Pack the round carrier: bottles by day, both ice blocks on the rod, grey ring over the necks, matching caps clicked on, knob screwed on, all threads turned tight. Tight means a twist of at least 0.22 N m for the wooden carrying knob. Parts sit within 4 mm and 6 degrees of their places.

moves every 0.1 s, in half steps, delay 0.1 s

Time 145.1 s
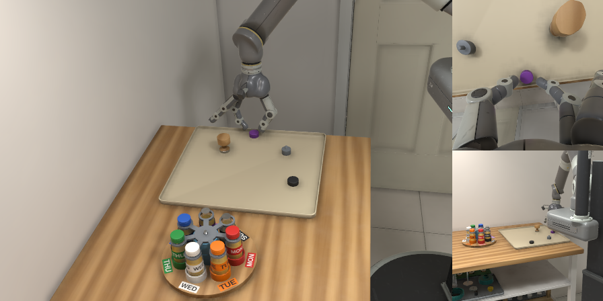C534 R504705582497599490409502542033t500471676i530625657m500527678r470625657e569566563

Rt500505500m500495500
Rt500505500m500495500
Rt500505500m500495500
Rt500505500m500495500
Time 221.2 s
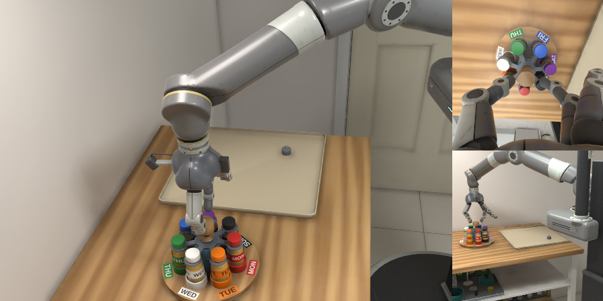C534 R473677448500600501518499598049t500463676i530619662m500535678r470622660e563576475

R500518500
R500512500
hold
hold
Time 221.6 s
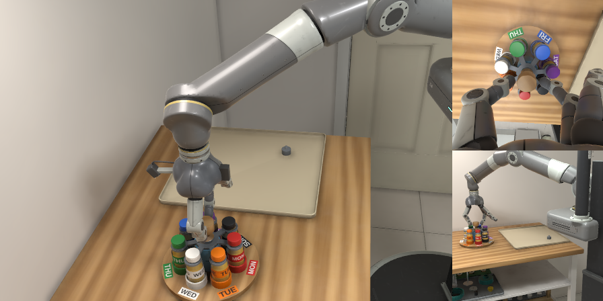C534 R473681448500600501518499598049t500463676i530619662m500535678r470622660e562578474

hold
Rt500505500m500494500r500503497
hold
Rm500494500
Rt500505500m500494500
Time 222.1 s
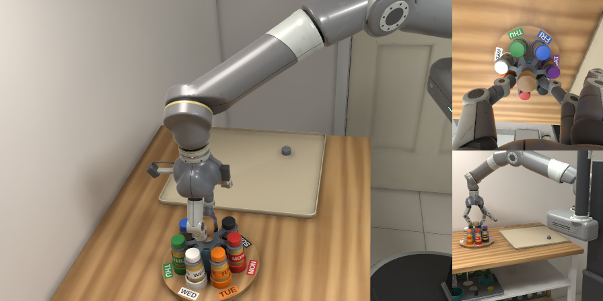C534 R473681448500600501518499598042t500465676i530619662m500531678r470621660e562578474

Rt500505500m500494500
Rt500499500m500498500
Rt500507498i500504496m500487496r500502498
Rt500516495i500501499m500474490r500499501
Rt500524491i500497503m500465484r500495504
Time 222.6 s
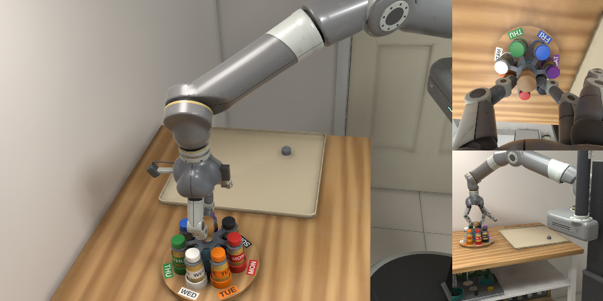C534 R473681448500600501518499598035t500468676i530618662m500526678r470620661e562578474

Rt500523492i500495504m500467485r500493506
R500498500500510500500t500524492i500494504m500466485r500492506
R500498500500526500500t500523492i500494504r500493505
R500498500500538500500i500495504r500495503
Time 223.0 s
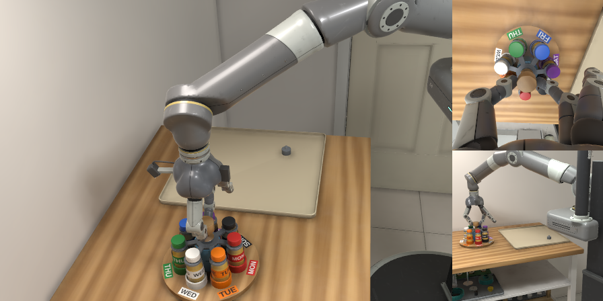C534 R473681448500600501523499597033t500469675i530612668m500526678r470611668e562578474

R501500502500542500500i500493504
R504500500500536500500
R502500499500526500500
R500500500500518500500i500495502r500505497
